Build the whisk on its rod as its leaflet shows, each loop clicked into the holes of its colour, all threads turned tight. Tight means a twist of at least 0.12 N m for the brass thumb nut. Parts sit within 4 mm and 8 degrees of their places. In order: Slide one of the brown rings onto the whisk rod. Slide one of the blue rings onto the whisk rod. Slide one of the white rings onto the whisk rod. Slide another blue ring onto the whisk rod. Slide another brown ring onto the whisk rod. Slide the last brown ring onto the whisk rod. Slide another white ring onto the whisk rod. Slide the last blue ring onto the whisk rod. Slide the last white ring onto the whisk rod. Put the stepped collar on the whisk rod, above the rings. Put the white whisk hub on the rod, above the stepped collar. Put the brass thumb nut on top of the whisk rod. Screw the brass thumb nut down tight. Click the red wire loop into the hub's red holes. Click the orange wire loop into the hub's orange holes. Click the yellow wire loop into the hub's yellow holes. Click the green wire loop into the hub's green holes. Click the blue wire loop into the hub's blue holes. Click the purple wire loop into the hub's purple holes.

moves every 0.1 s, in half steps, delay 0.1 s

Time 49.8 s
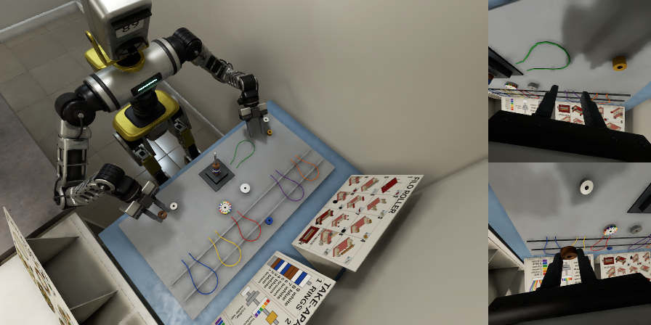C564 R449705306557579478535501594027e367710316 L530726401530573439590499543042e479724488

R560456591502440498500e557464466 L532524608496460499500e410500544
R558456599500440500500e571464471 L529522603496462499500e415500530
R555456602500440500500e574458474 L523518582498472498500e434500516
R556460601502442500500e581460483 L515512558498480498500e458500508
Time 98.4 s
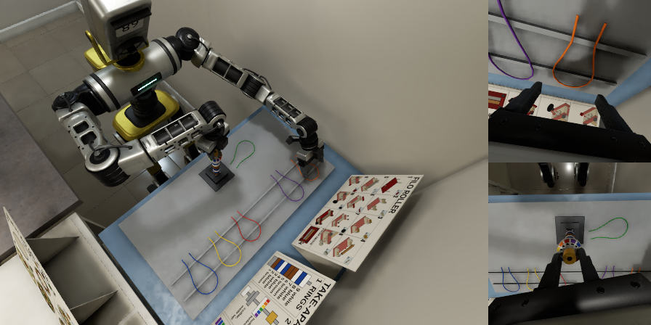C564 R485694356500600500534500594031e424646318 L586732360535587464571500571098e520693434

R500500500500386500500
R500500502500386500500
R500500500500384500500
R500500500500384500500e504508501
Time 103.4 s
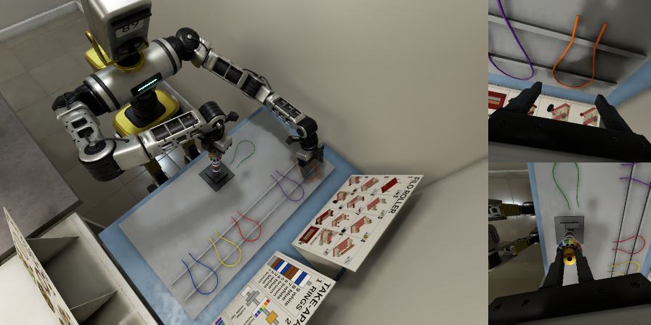C564 R485695356500600500578500438021e422638320 L586732360535587464571500571098e520693434

hold
hold
R500500500500450500510
R500500500500402500500
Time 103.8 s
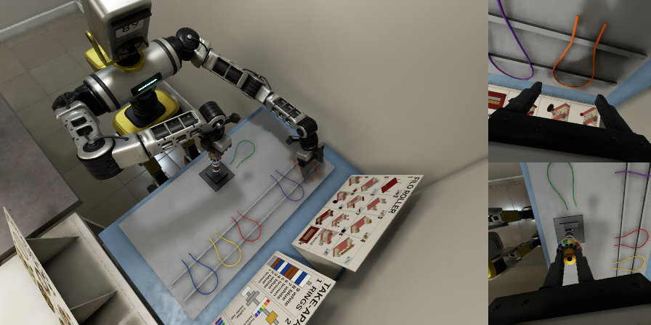C564 R485695356500600500586500450023e423638320 L586732360535587464571500571098e520693434

R500500500500388500500
R500500500500386500500e503514496
R500500500500384500500
R500500500500384500500
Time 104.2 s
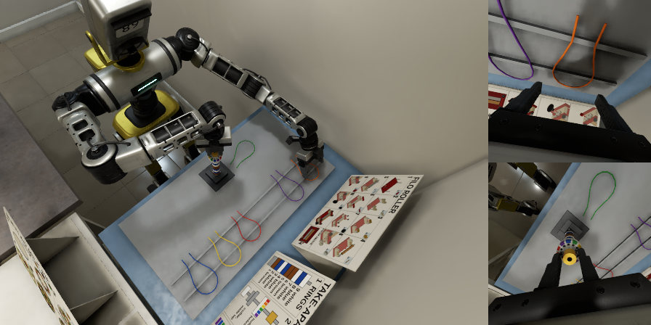C564 R485694356500600500594500534031e423642318 L586732360535587464571500571098e520693434

R500502500500386502500e504514499
R500500498500386500500
R500500500502386500500
R500500500500386500500e502512498
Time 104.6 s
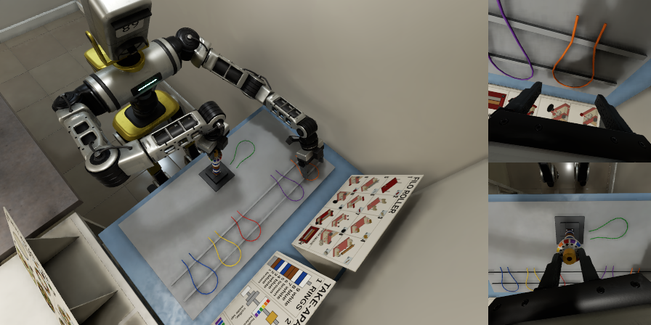C564 R485695356500600500534500594031e424646318 L586732360535587464571500571098e520693434

R500500500500384500500
R500500500500384500500
R500500500500386500500e506510501
R500500500500386500500
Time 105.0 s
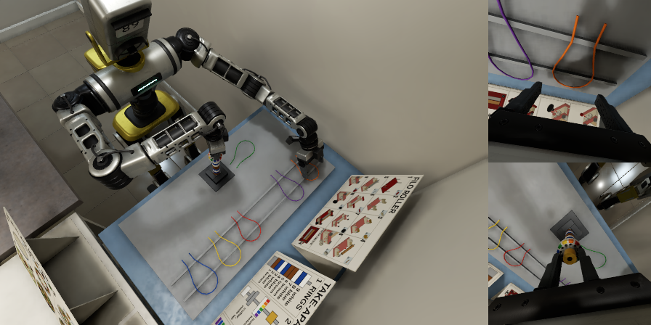C564 R485694356500600500449500586031e424649317 L586732360535587464571500571098e520693434

R500500500500384500500
R500502500500384500500e502506500
R500500500500386500500
R500500500500386500500
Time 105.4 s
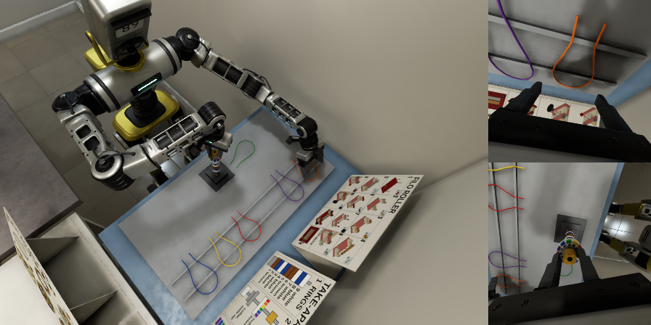C564 R485695356500600500401500515031e425651317 L586732360535587464571500571098e520693434

R500500500500386500500
R500500500500386500500e500502500
R500500500500384500500
R500500500500384500500
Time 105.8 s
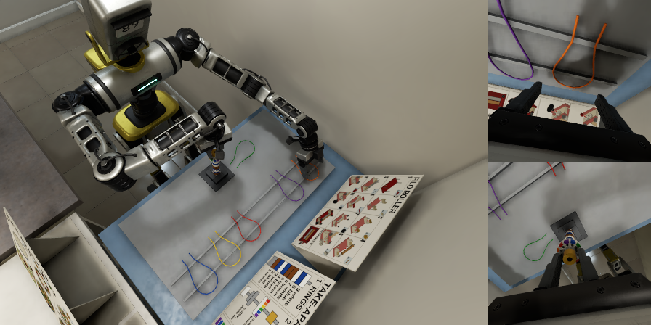C564 R485695356499600500426500433031e425653317 L586732360535587464571500571098e520693434

R500500500500386500500
R500500502500386500500
R500500500500384500500e500500500
R500500500500392500500
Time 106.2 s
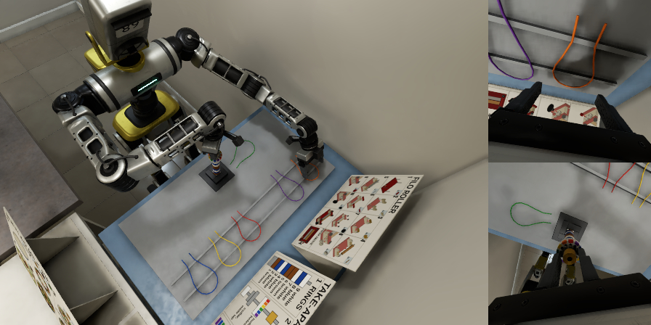C564 R485695356499600500505500400031e426654317 L586732360535587464571500571098e520693434

R500500500500434500500
hold
hold
hold
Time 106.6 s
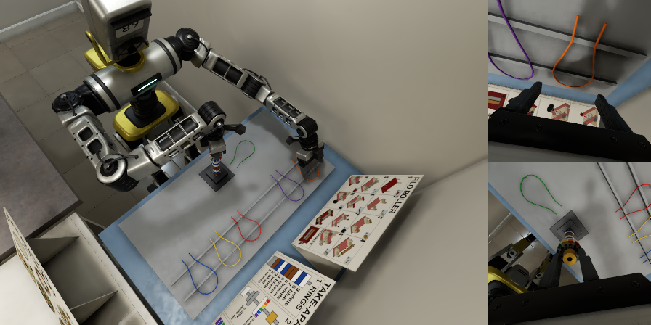C564 R485695356500600499533500406031e426655317 L586732360535587464571500571098e520693434

R500500500500548500487
R500500500500598500500
R500500500500614500500e498492500
R500500500500614500500
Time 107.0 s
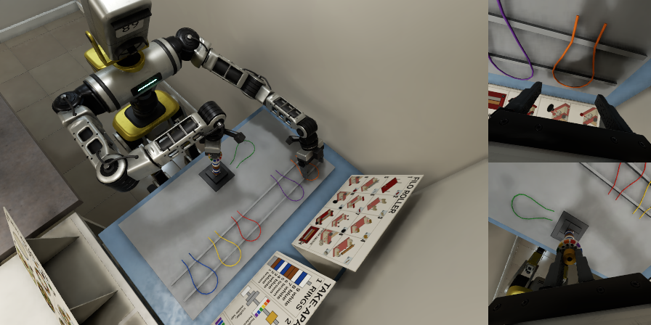C564 R485695356499600500476500403021e426654317 L586732360535587464571500571098e520693434

R500500500500616500500
R500500500500616500500e498492500
R500500500498614500500
R500500500498614500500
